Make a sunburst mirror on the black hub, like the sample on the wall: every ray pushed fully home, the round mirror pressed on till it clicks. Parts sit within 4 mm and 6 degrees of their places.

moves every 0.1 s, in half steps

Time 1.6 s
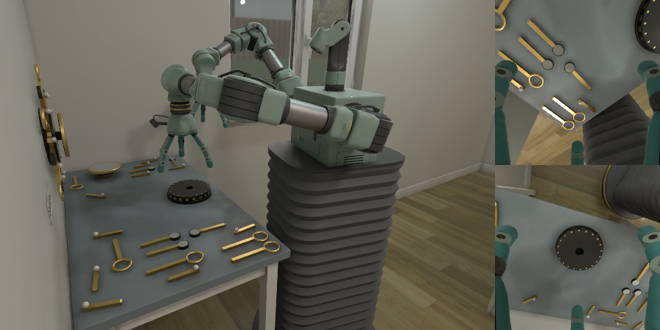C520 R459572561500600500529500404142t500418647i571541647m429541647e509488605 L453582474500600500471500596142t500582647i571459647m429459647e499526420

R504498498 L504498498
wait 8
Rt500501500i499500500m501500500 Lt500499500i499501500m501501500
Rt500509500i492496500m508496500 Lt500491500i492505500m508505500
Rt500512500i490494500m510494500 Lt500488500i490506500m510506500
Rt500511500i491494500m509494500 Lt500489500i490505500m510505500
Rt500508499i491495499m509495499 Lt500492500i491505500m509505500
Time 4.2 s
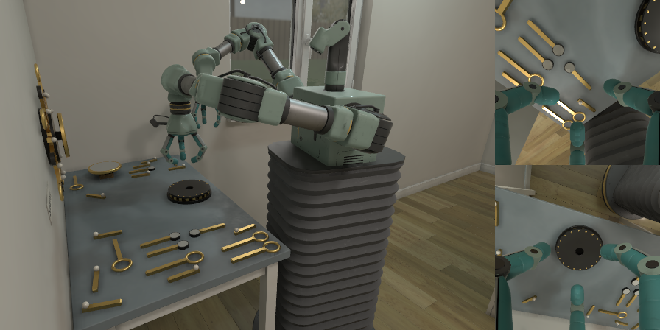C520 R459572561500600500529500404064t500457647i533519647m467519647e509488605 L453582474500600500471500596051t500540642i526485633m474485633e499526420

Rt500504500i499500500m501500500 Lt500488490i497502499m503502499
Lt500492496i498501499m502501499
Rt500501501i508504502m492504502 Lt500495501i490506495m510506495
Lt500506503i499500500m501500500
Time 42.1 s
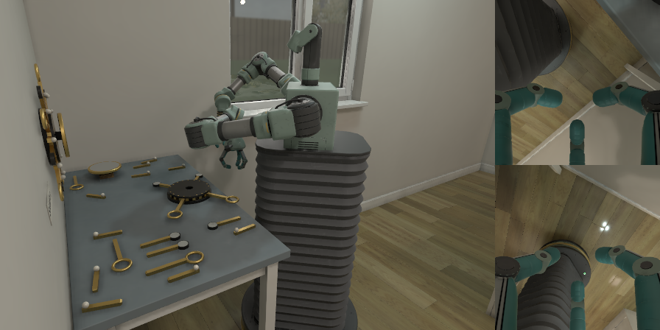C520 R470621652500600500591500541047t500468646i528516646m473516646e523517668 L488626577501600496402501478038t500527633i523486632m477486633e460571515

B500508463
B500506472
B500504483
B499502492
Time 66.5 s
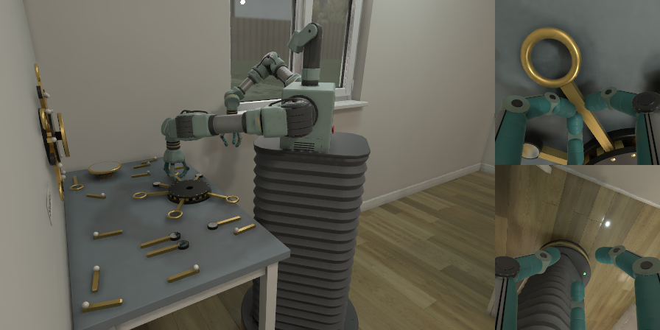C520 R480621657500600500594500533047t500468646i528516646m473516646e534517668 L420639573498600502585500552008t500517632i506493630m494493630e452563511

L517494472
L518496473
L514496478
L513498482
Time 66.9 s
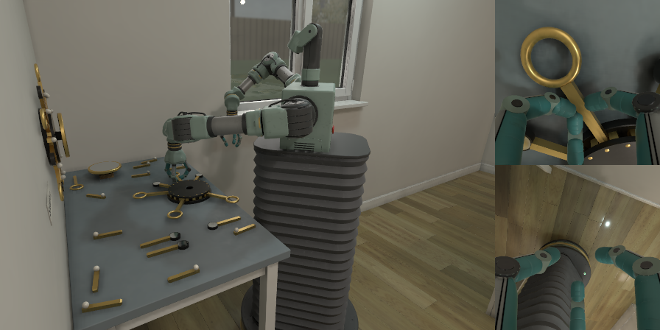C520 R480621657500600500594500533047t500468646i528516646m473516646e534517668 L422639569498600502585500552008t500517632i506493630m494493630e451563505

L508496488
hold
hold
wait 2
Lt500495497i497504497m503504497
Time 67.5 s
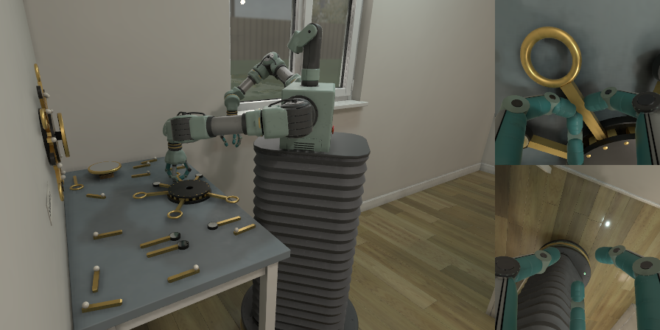C520 R480621657500600500594500533047t500468646i528516646m473516646e534517668 L423639569498600502585500552008t500517632i506493630m494493630e450563504

Lt500500499i499500500m501500500
Lt500502500i501499500m499499500
Lt500503500i502499500m497499500
Lt500504500i503498500m496498500
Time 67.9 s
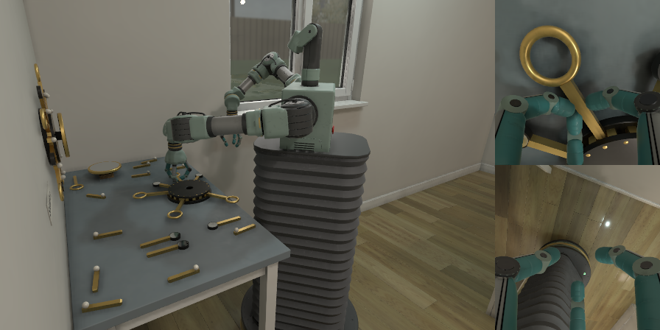C520 R480621657500600500594500533047t500468646i528516646m473516646e534517668 L423639568499600502585500552012t500519632i508492630m493492631e450563504

Lt500507500i509496501m490495501
Li511496501m489496501
Lt500502500i510497502
Lm494499501
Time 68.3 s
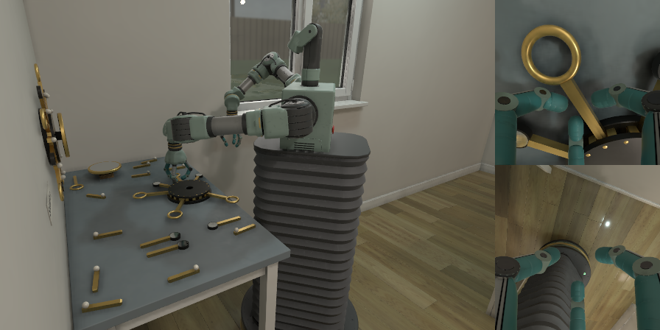C520 R480621657500600500594500533047t500468646i528516646m473516646e534517668 L423639568499600502585500552029t500525632i517488631m483488632e450563504

Lm497500501
hold
Li501500500
L501494499
L500488500
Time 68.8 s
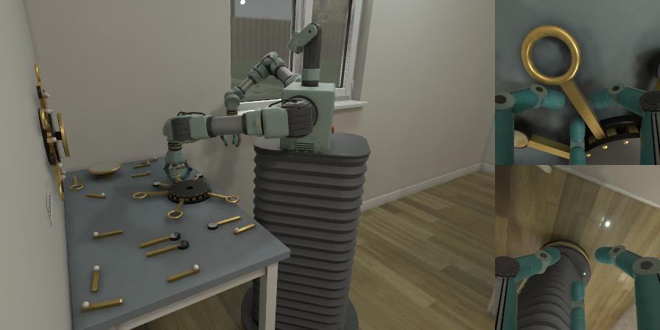C520 R480621657500600500594500533047t500468646i528516646m473516646e534517668 L423639569499600502585500552032t500524632i520488632m480488632e450563504

L500474500
L501456499499500499500
L503440497497500497500
L504432496
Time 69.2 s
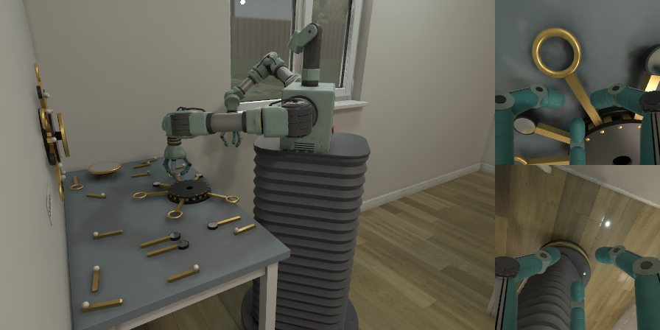C520 R480621657500600500594500533047t500468646i528516646m473516646e534517668 L423632569499600501585500552032t500524632i520488632m480488632e450559504

L504442496497500497500
hold
hold
hold
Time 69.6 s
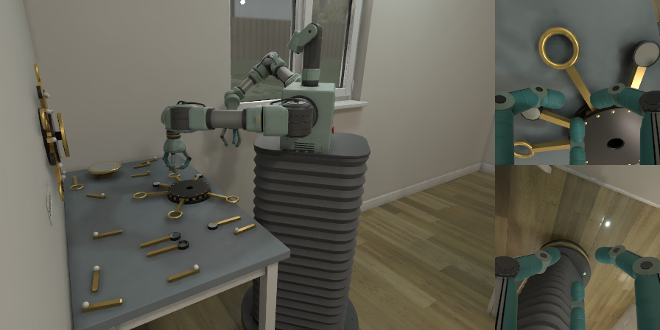C520 R480621657500600500594500533047t500468646i528516646m473516646e534517668 L423626568500600500585500552032t500524632i520488632m480488632e450555504

L503496497
hold
Li501500501
Lt500507506i506497506m494496506
Lt500524514i521488514m478488514
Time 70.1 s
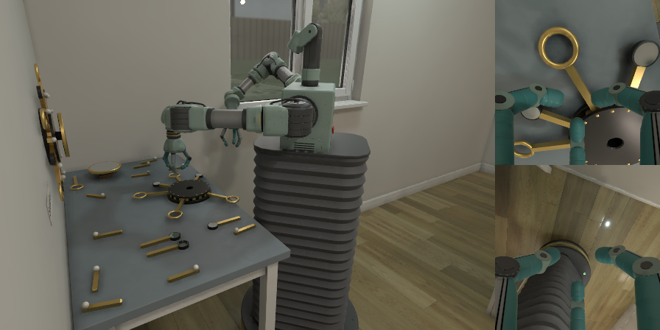C520 R480621657500600500594500533047t500468646i528516646m473516646e534517668 L423626568500600500585500552039t500528636i524486636m477486636e450554504

Lt500539515i534480515m465480515
Lt500545509i540477509m460477509
Lt500535501i531482501m470482501
L503498497t500521498i519489498m481489498
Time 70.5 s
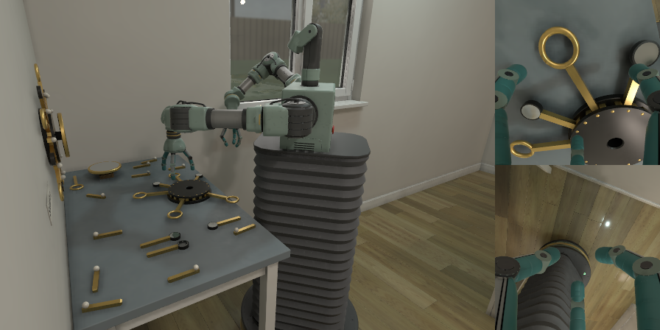C520 R480621657500600500594500533047t500468646i528516646m473516646e534517668 L423626568500600500585500552137t500577648i566462648m435462648e450554504

Li508495498
hold
L501498496t500495500i497502500m503502500
L499498492500496500500t500487500i490506500m511506500
L496500483500490500500
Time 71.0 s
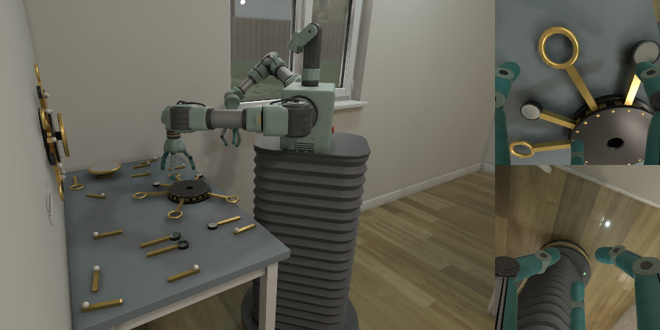C520 R480621657500600500594500533047t500468646i528516646m473516646e534517668 L423626568500600500585500552138t500576647i567461648m433461648e450554504

L489502464499474501500t500491499i492505499m508505499
L482504442500458503500t500494499i492505499m508505499
L475502422500444503500t500495499i491505499m509505499
L472500411500436503500t500495500i490506500m510506500
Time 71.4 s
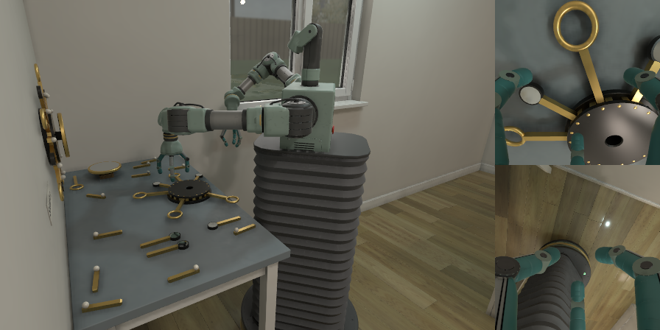C520 R480621657500600500594500533047t500468646i528516646m473516646e534517668 L420627561499600499573501568113t500566646i555468647m445468647e449555497

L469498408500432503500t500494500i490506500m510506500
L467498407500430503500t500492500i489506500m511506500
L467498407500430503500t500492500i490506500m510506500
L467498407500430503500t500492500i490506500m510506500e503514433
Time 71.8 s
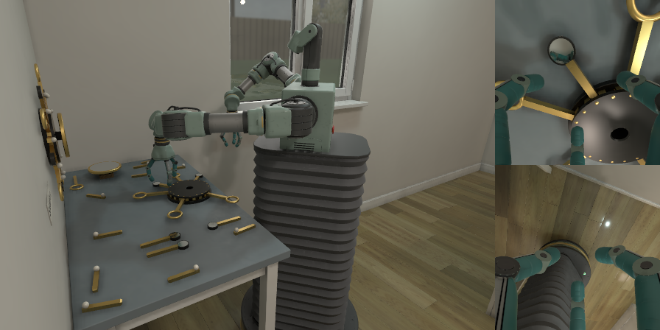C520 R480621657500600500594500533047t500468646i528516646m473516646e534517668 L414627546498600499541502591088t500557646i543475647m457475646e448556484

L469498406500430503500t500492500i490506500m510506500e503516439
L469498406500430503500t500492500i490506500m510506500
L469498406500430503500t500490500i490506500m510506500
L467498407502432504500t500488500i491505500m509505500
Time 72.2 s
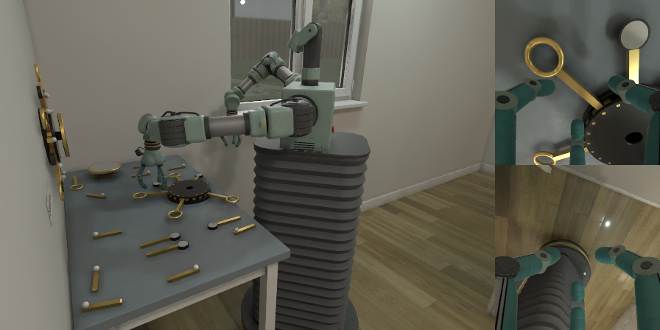C520 R480621657500600500594500533047t500468646i528516646m473516646e534517669 L409627530497600498502502600064t500547646i532482647m469482647e449558473

L469498406502432504500t500488500i495502500m504503500
L469496406502430504500t500488500i496502500m504502500
L469496406502430504500t500499500
L469498408502430504500t500496499i490506497m510505497
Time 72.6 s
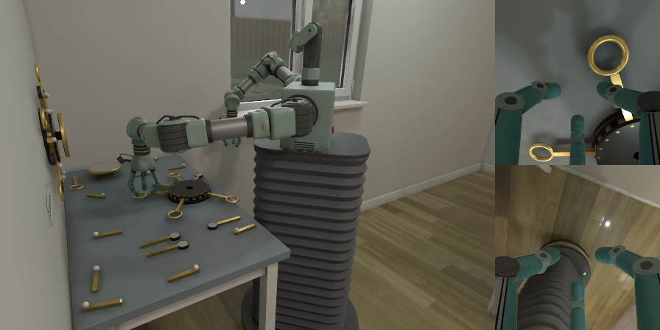C520 R480621657500600500594500533047t500468646i528516646m473516646e534517669 L403627515496600498462500593047t500534647i526485647m474485647e451558463

L467498407502430504500t500497500i499501500m501500500
L467498407502430504500t500492499i494504498m506504498
L469496406502430504500t500499500i504498501m496498501
L470498407502430504500t500498500i499501500m501501500
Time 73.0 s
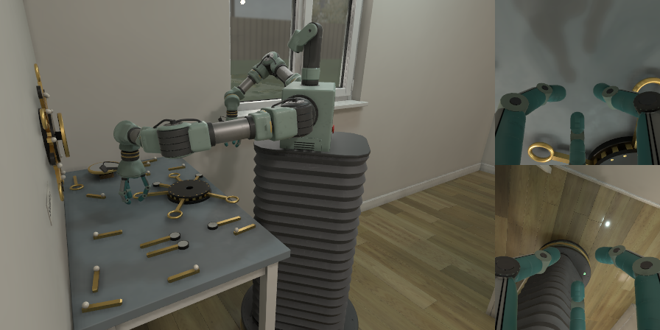C520 R480621656500600500594500533047t500468646i528516646m473516646e534517669 L397627500495600497429498570036t500529646i521488645m479488645e453559455

L469498408503432505500i504497501m496498501
L469498408503432505500i503498501
L467496407502430507500
L469496408503430505500
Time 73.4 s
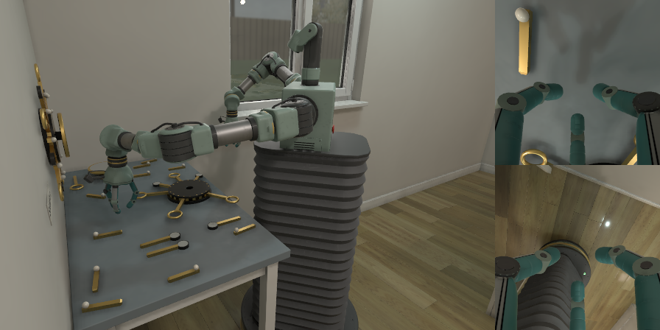C520 R480621656500600500594500533047t500468646i528516646m473516646e534517669 L392627485493600496407495537041t500529646i524486646m476486646e456560450

L469498408503430505500
L469498408503432505500
L470500410503434505500
L472502417503438505500
